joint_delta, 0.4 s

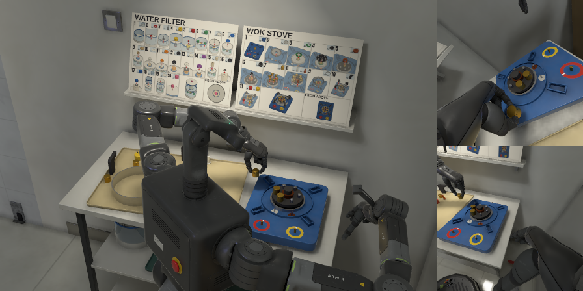R joints 81 52 -76 96 -76 60 -163, 478 -136 200, -35 36 -86, 83 55 -11, 96, tips 15 -12 123, 21 106 124, 4 106 125, -13 107 122, -28 104 102. L joints 96 73 -102 102 102 -47 -21, 469 315 146, 0 0 -100, -71 71 1, 10, tips 15 -30 124, 15 -65 125, 7 -45 63, -10 -42 56, -22 -42 51. Torso joints 303. Base. Camera -543 -887 1309, 48 68 -56, 82 -57 0

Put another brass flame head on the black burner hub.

R494500505500497501500500 L511353473436404541688490t501487496i502513496m500500500r500500501l500500500 T501 B500500500
